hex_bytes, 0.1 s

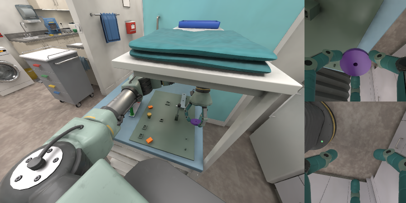R 480 426 -160, 0 100 0, 81 0 -59, 70, tips 0 -43 147, 38 22 147, -37 21 147. L 217 402 329, -3 94 -34, 83 21 52, 51, tips 0 34 146, 29 -17 146, -29 -16 146. Base. Head 34 40. Camera 482, 0 64 76, 100 0 0

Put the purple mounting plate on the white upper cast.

8008008008008008008138008008008008008008008008008366C87968C1709803BEC800800800800800800800800800800800800800800
